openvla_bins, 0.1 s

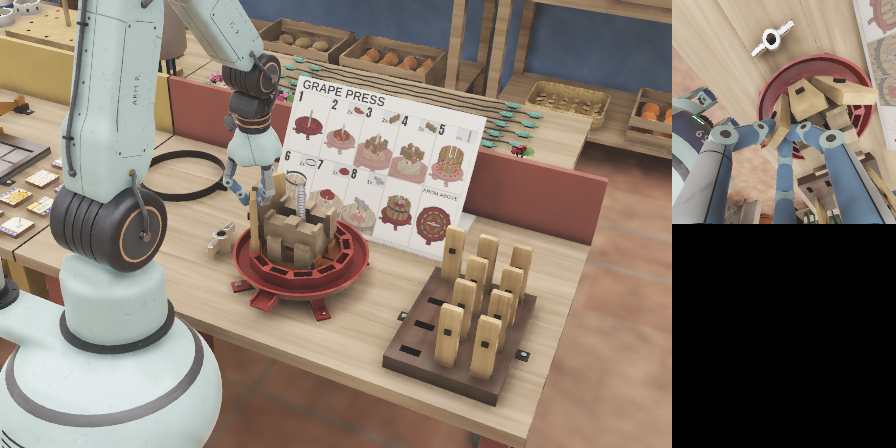R -146 -47 1382, -3 81 59, 100 -2 8, 7, tips 0 -19 146, 6 5 144, -6 5 144. Base. Camera 946, 2 -82 -58

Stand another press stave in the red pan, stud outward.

128 128 128 128 128 128 0 128 121 130 130 131 130 126 132 130 128 128 128
